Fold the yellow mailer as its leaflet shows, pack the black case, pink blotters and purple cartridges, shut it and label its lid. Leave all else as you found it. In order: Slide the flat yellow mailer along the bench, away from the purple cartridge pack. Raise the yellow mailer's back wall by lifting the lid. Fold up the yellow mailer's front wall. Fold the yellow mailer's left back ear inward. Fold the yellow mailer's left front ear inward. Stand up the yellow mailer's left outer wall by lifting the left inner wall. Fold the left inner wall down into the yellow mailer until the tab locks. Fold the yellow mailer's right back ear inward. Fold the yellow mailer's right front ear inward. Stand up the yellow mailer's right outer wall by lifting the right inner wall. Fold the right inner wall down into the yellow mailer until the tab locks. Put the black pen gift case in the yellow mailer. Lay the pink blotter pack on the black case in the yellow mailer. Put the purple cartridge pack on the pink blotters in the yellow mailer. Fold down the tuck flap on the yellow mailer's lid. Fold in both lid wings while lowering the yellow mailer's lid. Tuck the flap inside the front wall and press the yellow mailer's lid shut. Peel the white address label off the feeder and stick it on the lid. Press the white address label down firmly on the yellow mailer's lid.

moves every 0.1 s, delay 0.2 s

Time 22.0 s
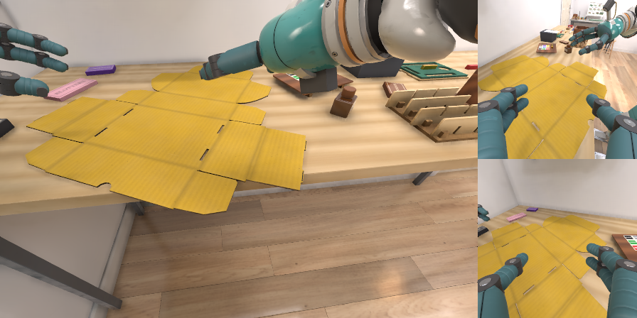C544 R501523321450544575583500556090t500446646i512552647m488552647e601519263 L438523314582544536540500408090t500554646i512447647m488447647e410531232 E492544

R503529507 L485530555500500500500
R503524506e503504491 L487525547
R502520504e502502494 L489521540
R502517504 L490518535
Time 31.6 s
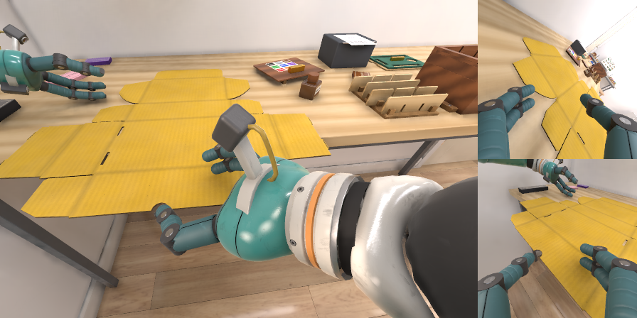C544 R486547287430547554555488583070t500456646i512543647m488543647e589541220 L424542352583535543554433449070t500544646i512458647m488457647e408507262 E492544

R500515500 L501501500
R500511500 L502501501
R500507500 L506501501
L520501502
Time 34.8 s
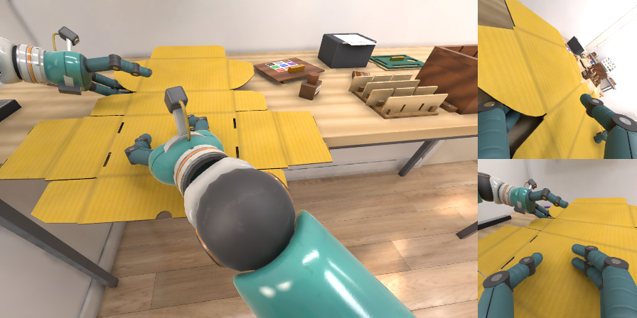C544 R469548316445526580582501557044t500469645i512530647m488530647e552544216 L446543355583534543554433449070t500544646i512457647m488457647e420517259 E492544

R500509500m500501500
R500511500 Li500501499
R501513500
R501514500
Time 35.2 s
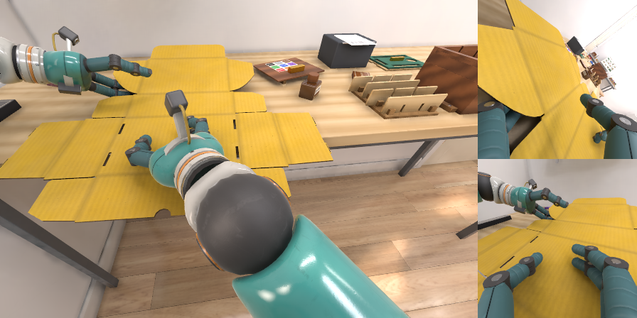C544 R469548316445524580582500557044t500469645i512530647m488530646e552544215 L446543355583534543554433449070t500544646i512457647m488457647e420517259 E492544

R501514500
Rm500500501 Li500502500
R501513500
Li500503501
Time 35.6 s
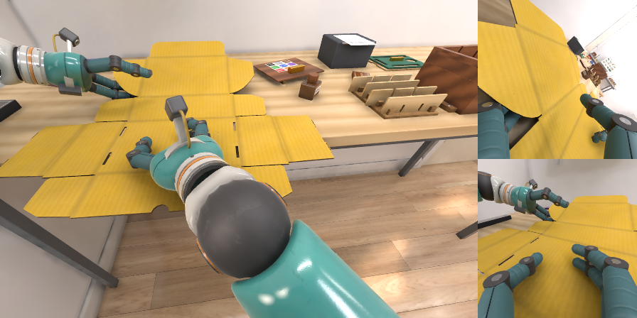C544 R469549316445523580582499557045t500469645i512530647m488531646e551544215 L446544354583534543554433449071t500544646i512456646m488457647e420518259 E492544

hold
L499499501501501500500
R502515500m500499502 L499498500502503499500
R502516500 L498497499503504499500i500504500
R501517500 L498495498504506500500
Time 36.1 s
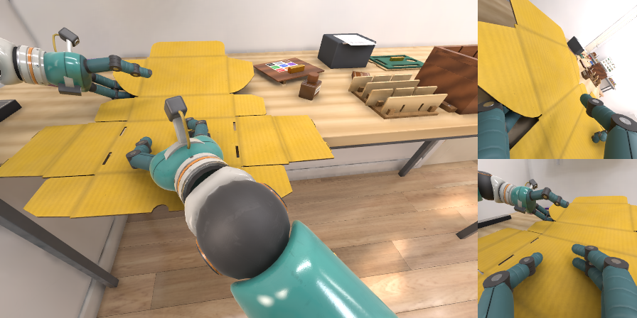C544 R469549316445523580582499557045t500469645i512530647m488531646e551544215 L445543354584534543553433448071t500544646i512456647m488457647e419517260 E492544

Rm500499501 L499493496505507501500t500503500i500501500m500497500
R501518501 L501488493507508503500
L502484490508509506500i500501500
L503480487509510508500
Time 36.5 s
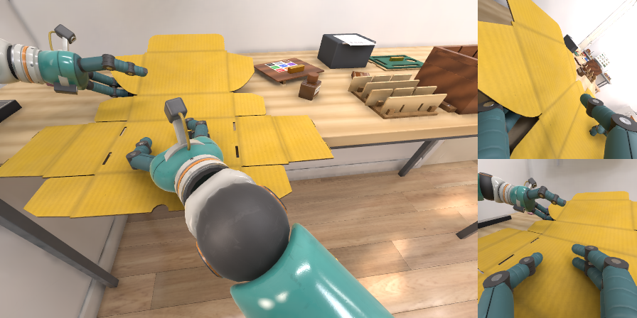C544 R469549316445522581583498556045t500469645i512530647m488531647e551544214 L445541352587531538548437440073t500545646i512454647m488456647e418515261 E492544

L503479485510511508500t500505500i500498501m500495500
L503482484510511507500t500507500i500495501m500493500
Rm500497501 L502485484510510506500i500496501
R502518499m500496500 L502488484509510506500i500499500m500496500
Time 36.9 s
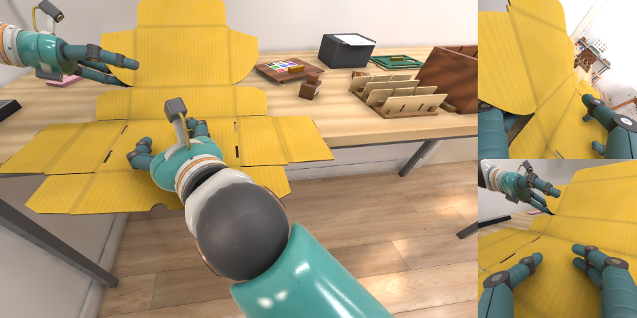C544 R469549316445522581582498556045t500469645i512530647m488532647e551544214 L446533346588536530545450426081t500549646i512449647m488452647e416517258 E492544

Rm500495500 L501489483509510506500
L501491482510510505500i500504500
R502519499m500494500 L501494481510510504500t500506499i500500501m500496500
Rm500493499 L501497481510510504500t500508500i500498501m500493500
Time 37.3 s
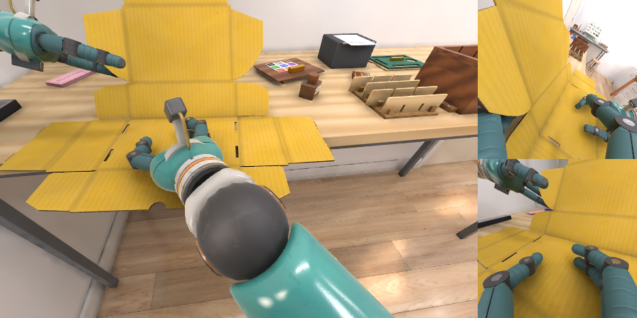C544 R469549316445522581582497557046t500469645i512530647m488533647e551544214 L446529338589540523538464415092t500553646i512442646m488445647e414519254 E492544

L501498480510511504500i500498501m500494500
L501500480510511504500m500496500e491504489
Rm500492499 L500501479510511504500t500501500i500503501e485503486
L499501478509510503500i500505501e482502485
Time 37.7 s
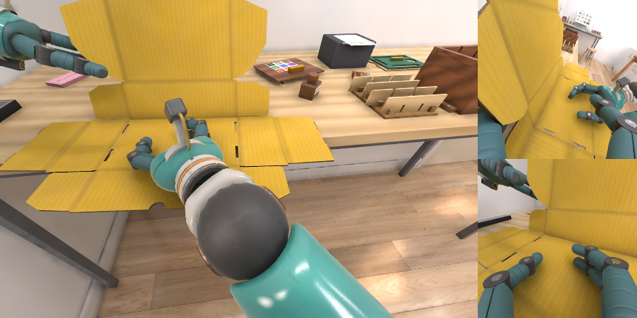C544 R469549316445522581582497557045t500469645i512530647m488532647e551544214 L446527330589542517527480406107t500561646i512436646m488438646e411522250 E492544

Rm500492499 L499502478509510503500t500503500i500502501m500498500e483502485
Rm500491499 L499503478509510503500e486502485
L498506477509510503500m500500501e486502485
L497508478508510503500m500502501e486501484
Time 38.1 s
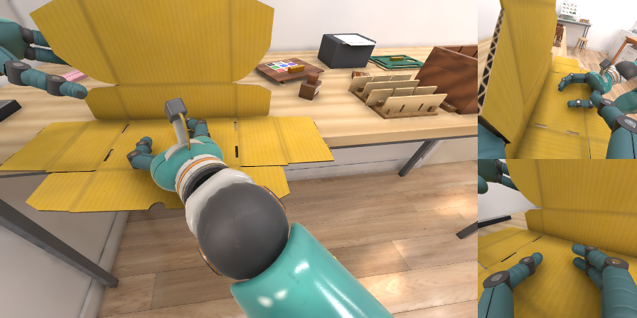C544 R469549316445521581582497557045t500469645i512530647m488532647e551544214 L445528320589544510514495401110t500563646i512437647m488434646e405523243 E492544

Rm500490499 L497509480507509503500i500502500m500504501e488501486
Rm500490498 L498508482504507502500m500506501e488499487
L499508485502506501500i500501500m500507502e487497489
Rm500489498 L499507489501505501500i500499500m500508502
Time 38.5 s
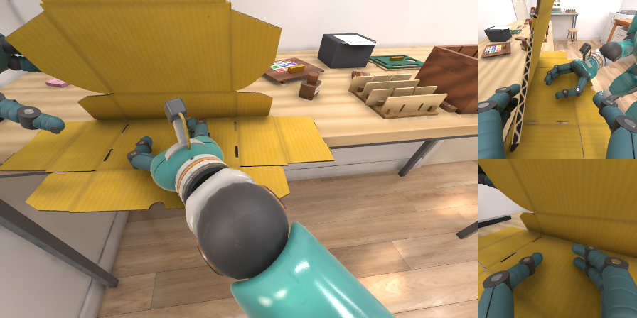C544 R469549316445521581582497557045t500469645i512530647m488532647e551544214 L445531310588547504501506400113t500564646i512438647m488432646e399523237 E492544

L499506492500503501500m500509502
L499503496
Rm500489498 Lm500508501
Lm500507501
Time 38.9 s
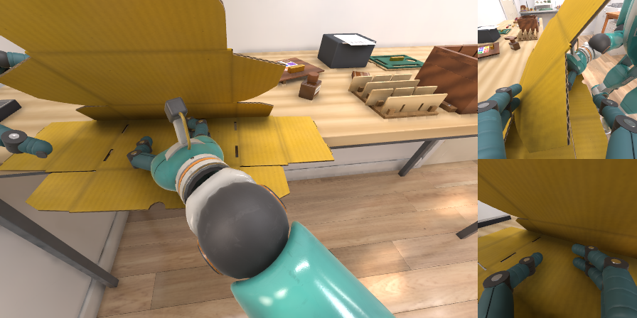C544 R469549317445521581582497557045t500469645i512530647m488532647e551544215 L444533306587549500496508400111t500564646i512438647m488435646e397523234 E492544

Rm500488498
hold
hold
Rm500488498
Rm500487498 Lm500504501
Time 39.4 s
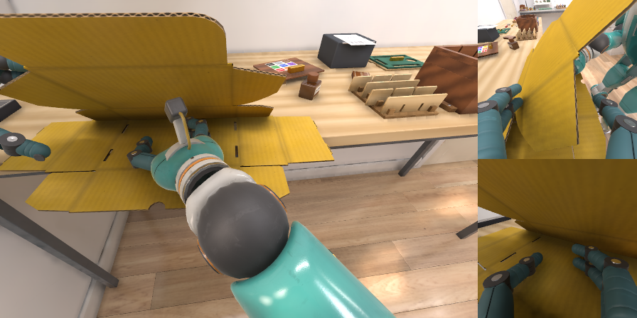C544 R469549317445522581582497557045t500469645i512530647m488531647e551544215 L444533305587549500496507400109t500564646i512437647m488438647e397523234 E492544

hold
Lm500503501
hold
Rm500487498
hold
Lm500502500
hold
Rm500486498
Lm500502500
Rm500486497
hold
Lm500502501
L499501501m500501501
L499502502
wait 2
L499500503t500499500m500501500
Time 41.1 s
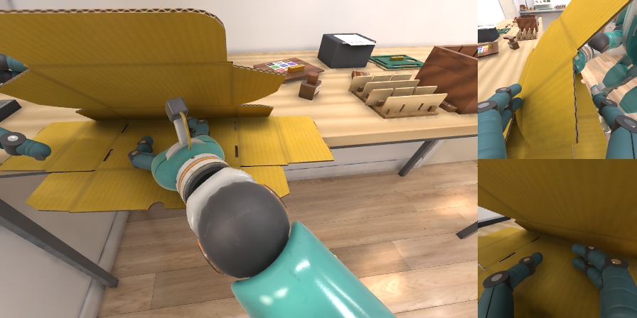C544 R469549317445522581582497556044t500469645i512530647m488530647e551544215 L444533306587549500496508400110t500564646i512437647m488437647e397523234 E492544

L497493514497496500500t500491500i500508500m500499500
L495487526495492500500t500488500i500511500
L493487533493488501500i500511500
R500518497t500496500i500504500m500491497 L488491537491486502500t500494500i500511500
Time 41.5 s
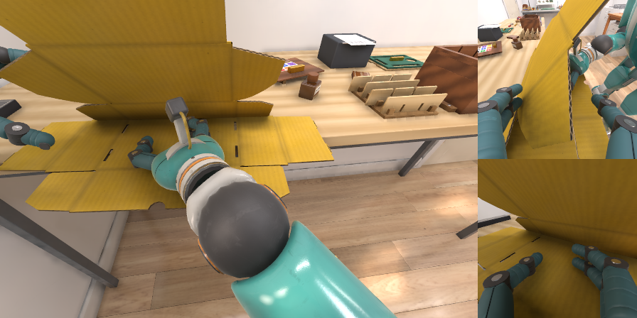C544 R469549317445522581582497556044t500469645i512530647m488530647e551544215 L443530311587549503501504400100t500557646i512443647m488436647e397520238 E492544

R501514497t500488500i500513500m500500499 L474495542488484504500t500496500i500497500
R501509496t500480500i500520500m500512500 L460498545486483506500t500496500
R503502496t500478500i500522500m500520500e507501503 L456498541484482506500t500495500
R505496496m500524500 L460498531483482506500t500495500
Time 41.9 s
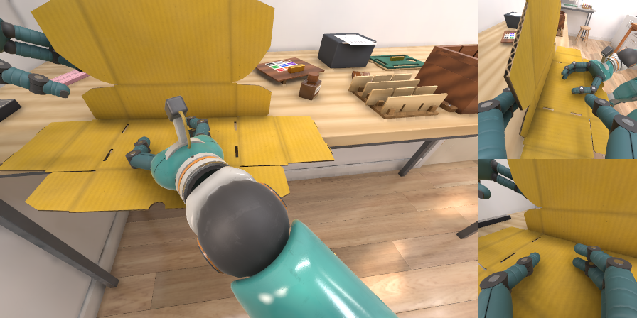C544 R469549316445523580582498557062t500458646i512540647m488533647e551544215 L433528328583554513523488403092t500550646i512446647m488436647e396511249 E492544

R506491497498499498500m500524499 L476498516485483505500t500495500
R505488496501497496500m500516498 L493498503487484504500t500496500
R508490495503495492500m500504499 L501500494487484502500
R510491493504492489500m500498500 L503499491488483501500
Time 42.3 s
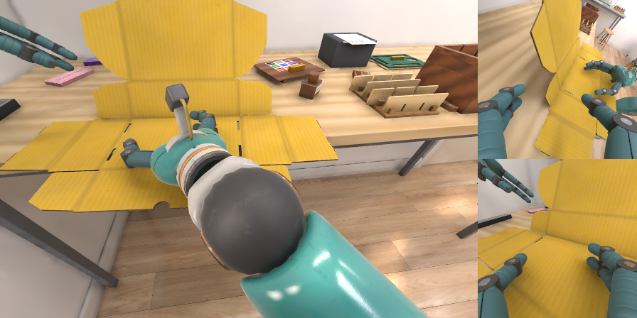C544 R471545315444526579581496558096t500443646i512555647m488558646e555545217 L422526337575563519547470417088t500545646i512444647m488436647e394503254 E492544

R512490492506489485500 L505499488488483500500t500499500
R514490492508488482500e541494534 L506498487488483499500t500499500
R515490491509487480500e542490538 L506498486488483499500t500502500
R516491490509485478500e540486538 L507497485488484499500t500504500i500504500m500505501
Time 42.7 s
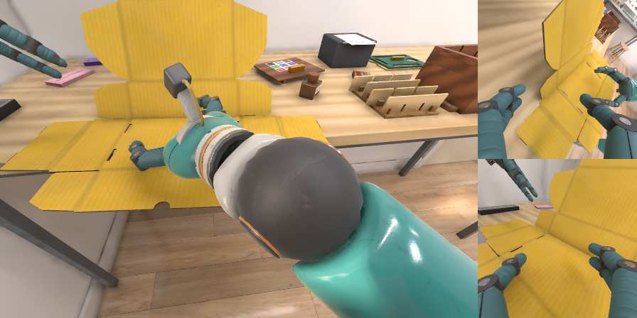C544 R476541311440531573569474568096t500443646i512555647m488557646e570544228 L424525332569568526565457438086t500543646i512444647m488436647e391507247 E492544

R516492489509485477500e536483538 L508497485488485499500t500507500i500502500m500503500
R515492488509485478500 L509496486490485499500t500497500i500510500m500510500
R514493487509486479500 L510498486491486499500i500511500m500510500
R513493487508487481500 L510498487492488499500i500511500m500510500
